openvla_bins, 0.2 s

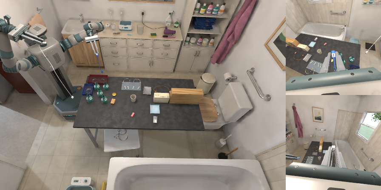R -706 -369 1085, 91 35 22, -17 79 -59, 17. L -470 -427 1593, 29 95 15, -91 32 -28, 17. Base. Camera 1592, 4 -59 -81

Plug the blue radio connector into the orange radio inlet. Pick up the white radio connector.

128 128 128 128 128 128 0 128 128 128 128 128 128 0 109 177 108
